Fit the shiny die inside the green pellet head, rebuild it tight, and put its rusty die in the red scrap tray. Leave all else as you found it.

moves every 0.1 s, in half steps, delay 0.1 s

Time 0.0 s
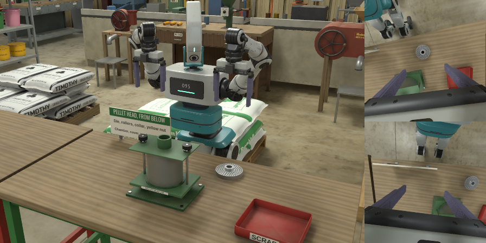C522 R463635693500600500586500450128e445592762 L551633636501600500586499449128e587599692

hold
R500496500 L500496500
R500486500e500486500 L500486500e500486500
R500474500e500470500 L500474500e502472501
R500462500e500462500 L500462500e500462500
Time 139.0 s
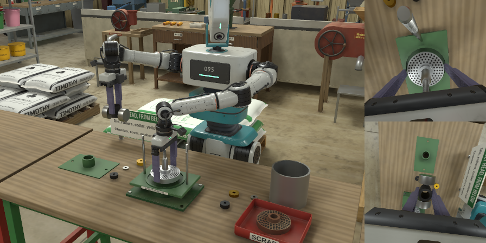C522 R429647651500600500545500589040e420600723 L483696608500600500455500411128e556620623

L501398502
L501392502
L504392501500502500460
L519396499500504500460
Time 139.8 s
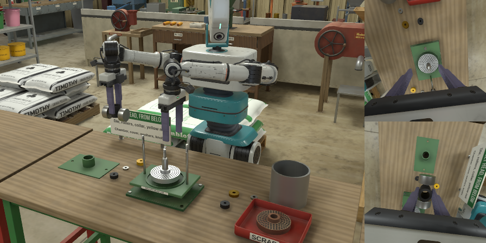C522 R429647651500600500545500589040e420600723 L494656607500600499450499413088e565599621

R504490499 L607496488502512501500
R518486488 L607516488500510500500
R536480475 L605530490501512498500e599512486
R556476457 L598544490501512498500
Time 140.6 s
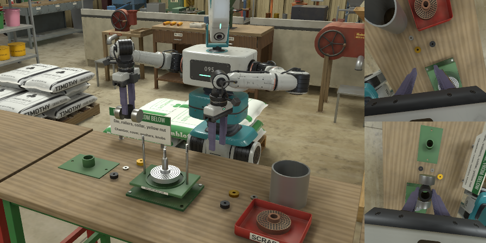C522 R447643637500600500545500589040e428597709 L536669602500600500435500424058e608605614

R582484436e564486435 L562586494498512499500
R583492434e573490433 L551592496501512498500
R581498433e578494437 L540596497500510500500
R578510437e578500443 L530600498500510500500
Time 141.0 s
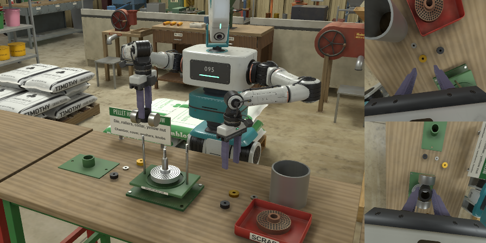C522 R465642622500600500545500589040e443595693 L548688601500600500429500430058e621614616

R574520444e576508451 L521598500498508499500
R559532454e563516461 L510580501498506499500
R541542466e542524474 L504556501500504500500
R522546479e521524485 L500528500
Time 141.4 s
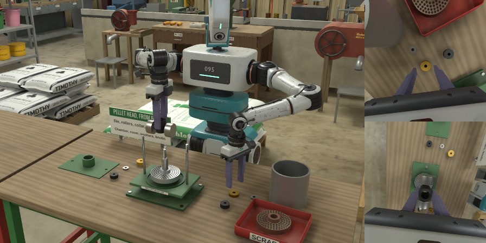C522 R480650610500600500545500589040e459597682 L552708601500600500425500434058e623621617

R511546491e504522495 L500506500
R504530499e496516499
R501514502e496510501
R499500502e498500501
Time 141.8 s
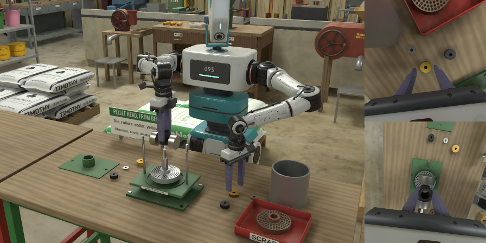C522 R483660608500600500545500589040e461603679 L552710601500600500424500434058e623623617

Re500496500
hold
hold
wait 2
L498500501
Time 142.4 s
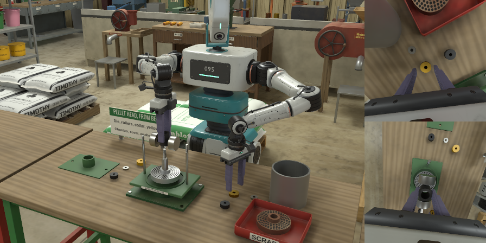C522 R483661608500600500545500589040e461603679 L552710601500600500425500434058e623623617

hold
L500500500
hold
hold
R502494501 L500520500
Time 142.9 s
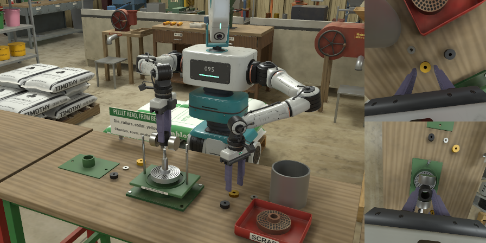C522 R483661608500600500545500589040e461603679 L552710601500600500425500434058e622623617

R502500501 L500540500
R502514501 L500538500
R499528502 L500526500
R499538504 L500512500
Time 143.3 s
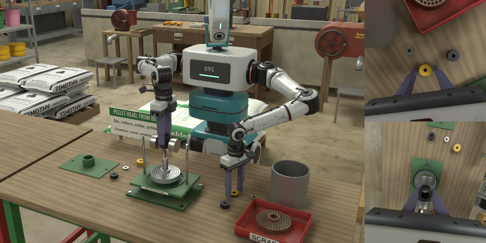C522 R483664608500600500545500589040e461604679 L552717600500600500425500434058e621625617

R499544502
R502546501e496520501
R502544501e499520498
R501542502e499520498
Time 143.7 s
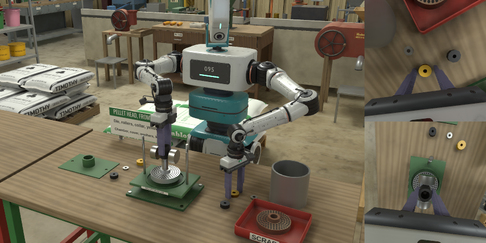C522 R483676608500600500545500589040e459610679 L552719600500600500425500434058e621626617

R501538502e499522498
R501528502e498518499
R501518502e498510501
R501510502e501506498
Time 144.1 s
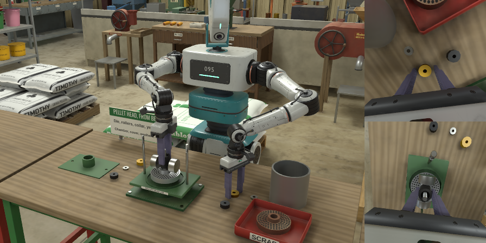C522 R482685608500600500545500589040e458615679 L552718600500600500425500434058e621626617

R502502501e502502499 L499500502499502502460
R502496501e502498499 L501498502499502502460
Re500498500 L502498501500500500460
L500500500500500500460
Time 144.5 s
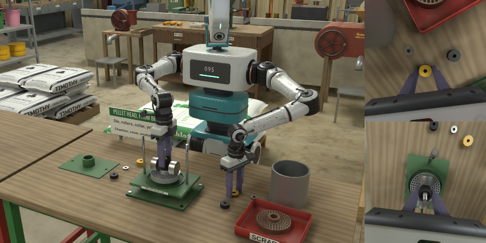C522 R483687608500600500545500589040e459617679 L552718601499600500424500435038e621626617

L499500502500500500490
L501500502500500500490
L502500501500500500490
L500500500
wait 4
R501502502500500500518
hold
hold
hold
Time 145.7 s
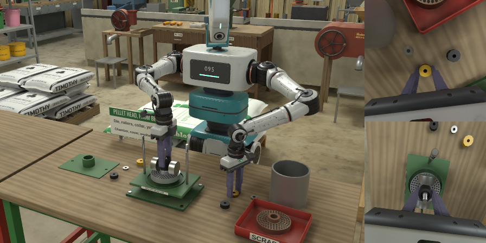C522 R483687608500600500545500589040e459617679 L552718600499600500424500435038e621626617

hold
hold
R498488499
R498460499
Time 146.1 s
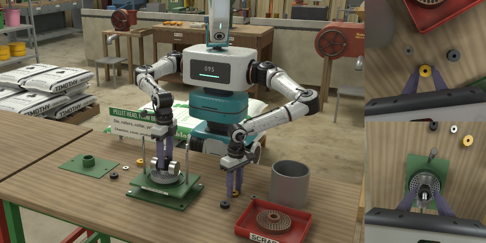C522 R483687608500600500545500589058e458617679 L552718600499600500424500435038e621626617

R500430500e501458502 L500494500
R500410500e505448504 L500482500
R495402509e501448504 L498458499
R489404524500498500500e484450514 L496430501
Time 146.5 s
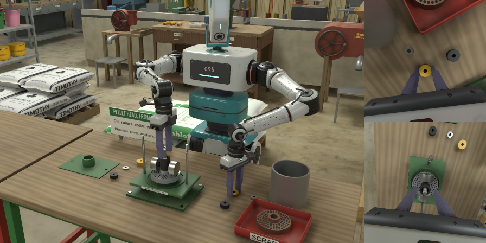C522 R483674608500600500545500589058e459609679 L552717600499600500424500435038e622626617

R476424547500496500500 L491408502
R463450573500494500500 L482398503e493456494
R454478591502494501500 L472396505
R450502598502494499500 L461396506
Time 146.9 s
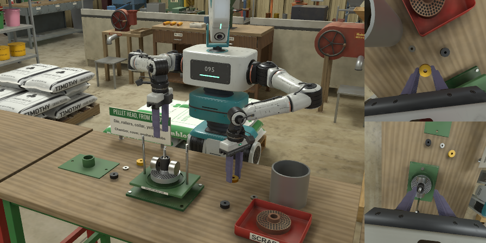C522 R478657618500600499542501591058e449601687 L550699601499600500424499435038e622618617

R450524598502494499500e416514578 L455402506
R451540594502494499500e425518581 L445408505
R454552591502494499500 L436414507
R457562586502494501500 L427420509
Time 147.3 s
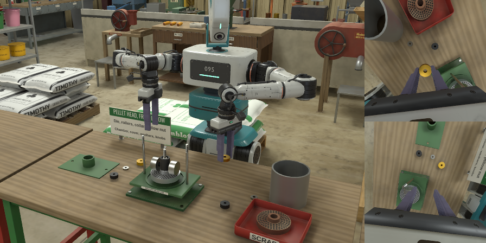C522 R467660639500600499538501592058e430603704 L540677602499600500424500435038e614610615

R461570580502494501500 L421428509
R463576573502492499500 L414436509e410460502
R468584564502492499500 L407446512
R472592556502494501500e478536558 L402456510
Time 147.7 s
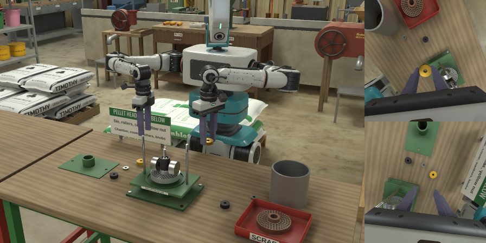C522 R458675656500600499533501594058e419611721 L523660604500600500424500435038e596602614

R477598544500496500500e485534546 L397470511
R483604533500494500500 L395484512
R490594522 L399506511
R495572509500498500500 L406530509
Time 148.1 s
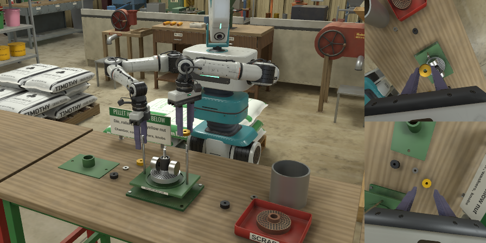C522 R453697667500600500529500596058e416620731 L500653606500600500424500435038e573598618

R499546504500498500500 L428552507
R500518500 L456564502
R500502500 L479558500499500502500e487526503
L494538500e494514498
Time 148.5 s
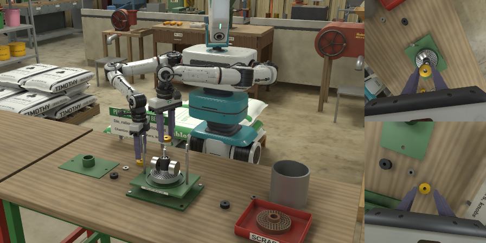C522 R452708668500600500528500596058e416625732 L484663608500600500424500435038e557603624

L500518500e499506498
R500500500 L500506500
hold
L501500498
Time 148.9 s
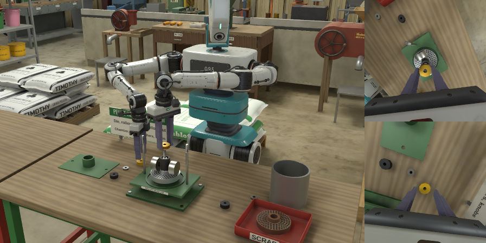C522 R452708668500600500527500596058e416625732 L483668608500600500424500435038e557605624

hold
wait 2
R498502499 L500500500
hold
hold
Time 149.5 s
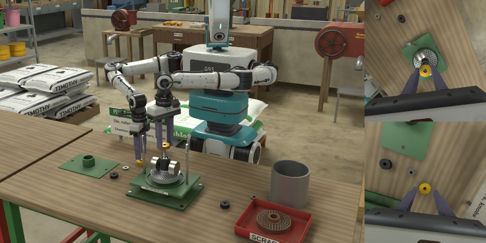C522 R452708668500600500528500596058e416625732 L483668608499600500424499435038e556606624

hold
R499518498 L500504500
R499534498 L501508498
R498536499 L501512498
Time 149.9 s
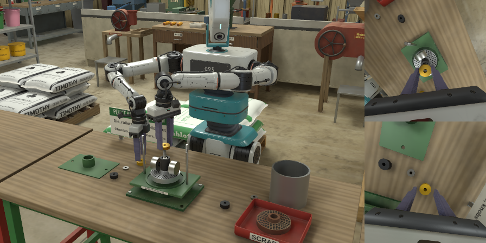C522 R451711668500600500527500596058e416625731 L483669608500600500424500435038e556606624

R498530499 L500516500
R500522500 L500526500
R500514500 L502532501
L502530501
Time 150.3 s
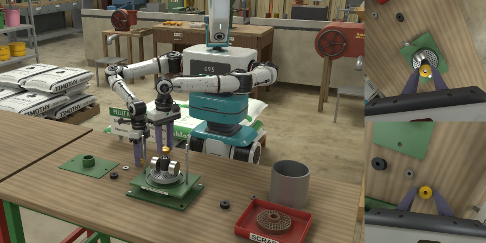C522 R451717668500600500527500596058e416628731 L483674607499600500424499435038e557608623

R500502500 L501526502
L499520502
L499514502
hold
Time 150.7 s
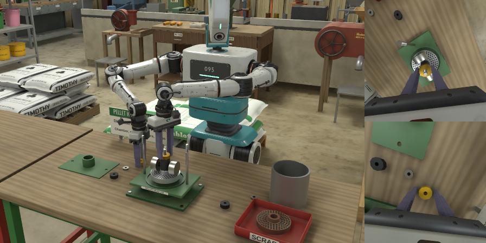C522 R451718667500600500528500596058e417629731 L483679607499600500424499435038e557611623

L502502501
hold
R500500500500500500460
R500498500500500500460
R500498500500500500460
R501500498500500500460
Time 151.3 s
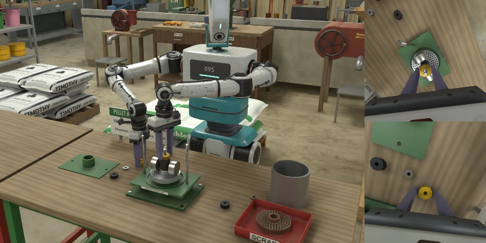C522 R451718668500600500528500596052e416629731 L483679607499600500424499435038e557611623

R501500498500500500490
R500500500500500500490
R500500500500500500490
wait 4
L502504501501500498520
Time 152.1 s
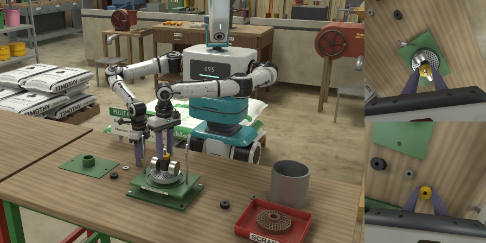C522 R451717667500600500528500596040e417629730 L483679607499600500424499435038e557611623

hold
hold
hold
hold
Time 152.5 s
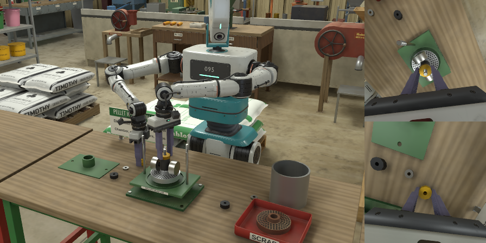C522 R451717667500600500528500596040e417629730 L483679607500600500424500435038e557611623

L500500500
L500476500
L500438500
L509414498500498500476e505450504
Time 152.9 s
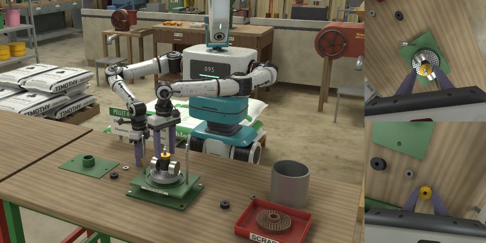C522 R451717667500600500528500596040e417629730 L483676607500600500424500435058e556611623

L525410501500496500500
L552422500500494500500
L580444497500494500500
L599466496500492500500
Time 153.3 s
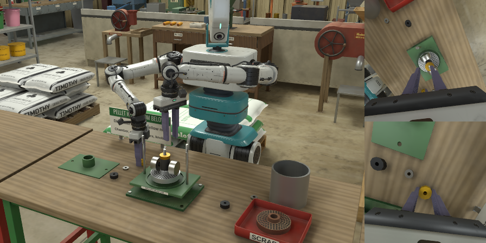C522 R451717667500600500528500596040e417629730 L491658607500600499427499432034e562601621

L608484499502490501500e608488470
L610496500502490499500
L611506498502490499500
R500494500 L611510498501490498500
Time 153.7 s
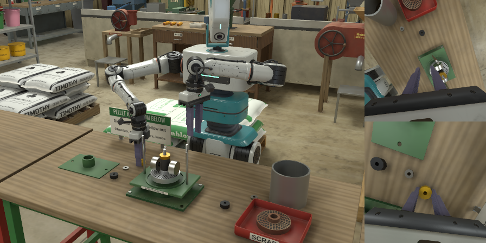C522 R451717667500600500528500596040e417629731 L515655607499600499431499427034e586598615

R500482500 L610516500501490498500
R505462491500490500500e500478494 L610518500502490499500e605510511
R513442475500474500500e503468476 L610522500502490499500
R523426455500458500500 L611524498501490498500
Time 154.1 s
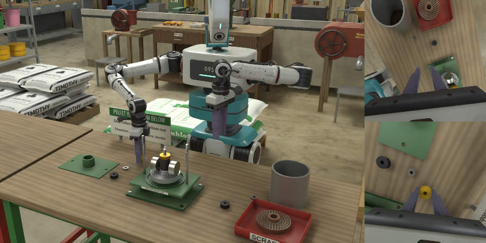C522 R452712666500600500522500598040e416627730 L539658607499600500437499422034e610601615

R531420440500446500500 L609526497501490498500
R536420431500438500500 L606526499501490498500
R537424425499434502500 L606528499501490498500
R540426424498430501500 L608528499501490498500
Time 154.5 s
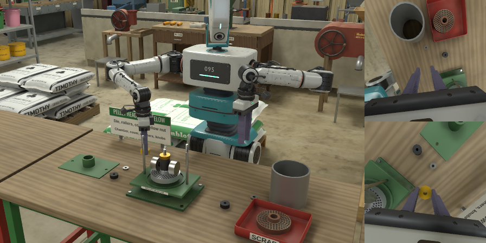C522 R459695652500600500479500598040e420620718 L563664607499600499444499417034e633607623

R540428424498428499500 L608530499501490498500
R540430424500426500500e548466430 L606530499501492498500
R541432420500426500500e557466429 L604532498501492498500
R542436418498428499500e563468432 L604534500501492498500
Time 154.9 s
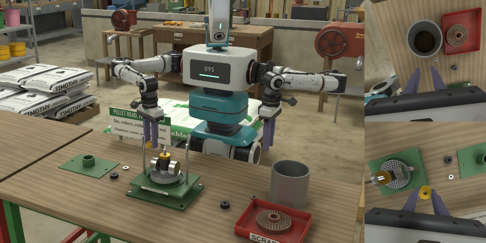C522 R468679636500600501431499572040e429613702 L586670607499600500449499414034e652613637

R542438418498430499500 L604534500501492498500
R542444416498434501500 L592528499500494500500
R542452416498442501500 L571524499500494500500
R536472429498454499500 L544516500
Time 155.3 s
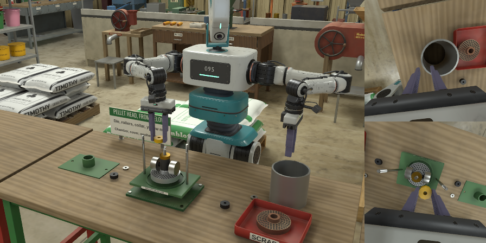C522 R478666617500600501404500528040e446607687 L607677607499600500454499411034e664618654

R524500451498466499500 L517506499
R511518470498480501500 L502500501501500498500
R501522488
R499516498
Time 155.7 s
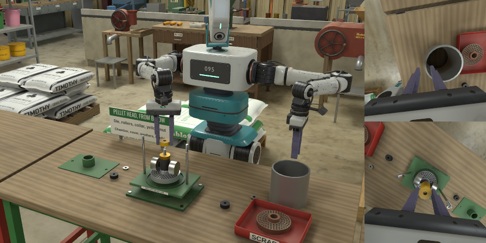C522 R483666608500600500400500507040e460607679 L611679607500600500455500411034e666619658

hold
hold
hold
R501502498
R501506498
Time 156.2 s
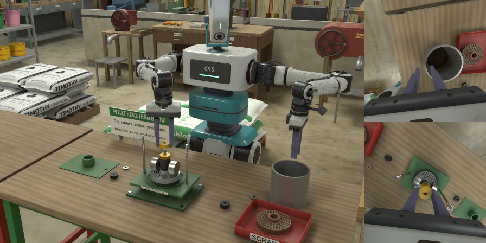C522 R483668608500600500400500507040e460608679 L611679607500600500455500411034e666619657

R501512498
R500516500
R499518502
R500520500
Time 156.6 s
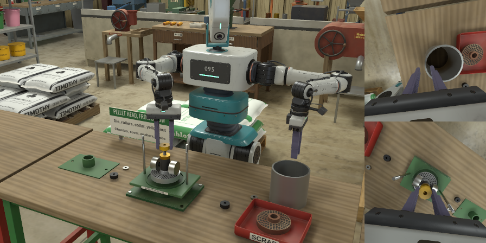C522 R483670607500600500400500507040e460609679 L611679607500600500455500411034e666619657

R500516500
R500510500500508500500
R502504501500548500500e499498502
R502502501500590500500
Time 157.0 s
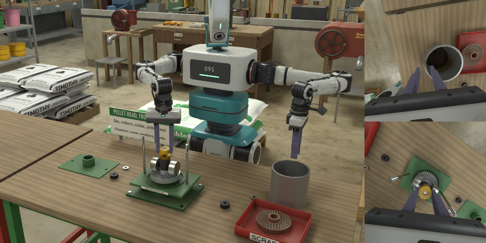C522 R482674607500600500400500509040e460611679 L611679607500600500455500411034e666619657

R502502501500608500500e499494504
R502502501500612500500
R502502501500614500500
R502502501500614500500
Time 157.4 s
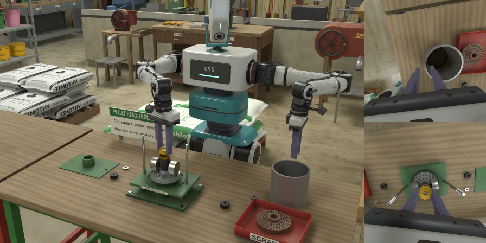C522 R482674607500600500434500575040e460610679 L611679607500600500455500411034e666619657

R502502501500614500500e500496500
R502502499498612499500
R502502499498612499500
R502502499500614500500e502494501
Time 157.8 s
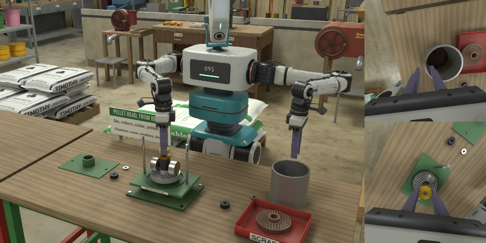C522 R482674608500600500515500599040e460610679 L611679607500600500455500411034e666619657

R503502497500614500500
R503502497498612499500 L501500498
R503502497499612502500
R501502496500614500500e502496501
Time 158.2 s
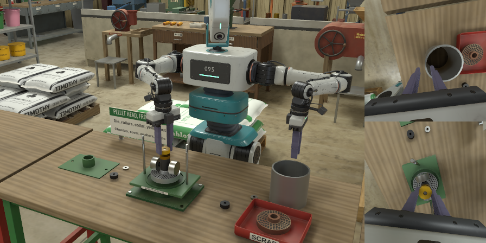C522 R482674608500600500585500553040e459609679 L611679607500600500455500411034e666619657

R501502496498614499500
R501502496498614501500
R501502496499612502500
R499502496499612502500e504494501
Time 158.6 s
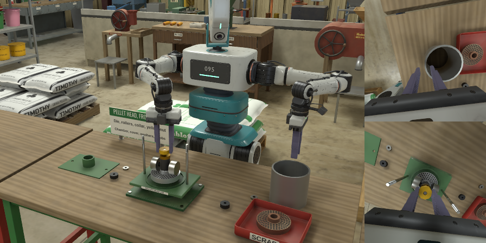C522 R483674608500600500595500470040e460609679 L611679607500600500455500411034e666619657

R499502496499614502500
R499502496499614502500
R499502498499614502500e502492501
R499502498499614502500
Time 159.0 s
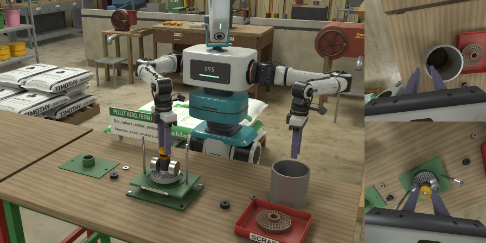C522 R483674608500600500539500408040e460608679 L611679607500600500455500411034e666619657

R499502498499612502500
R499502498500612500500
R498502499500614500500e500496500
R498502499500606500500
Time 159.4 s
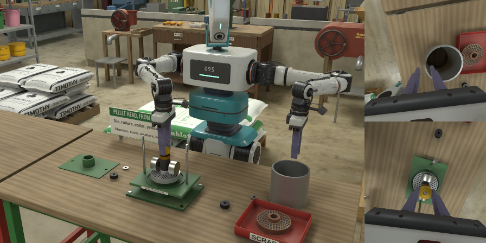C522 R483674607500600500456500410040e460608679 L611679607500600500455500411034e666619657

R498502499500566500500
hold
hold
hold
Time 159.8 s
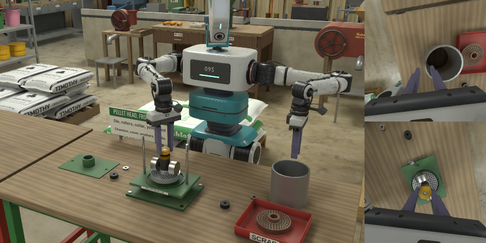C522 R483674607500600500418500443040e460607679 L611679607500600500455500411034e666619657

R500502500500500500518
hold
hold
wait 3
R500500500500476500500
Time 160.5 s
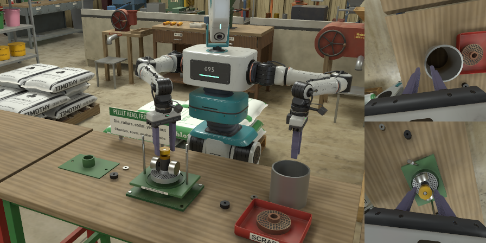C522 R483674607500600500418500443058e460607679 L611679607500600500455500411034e666619657

R500500500500430500500e499496502
R500500500500400500500
R500498500499390502500
R500500500500390500500
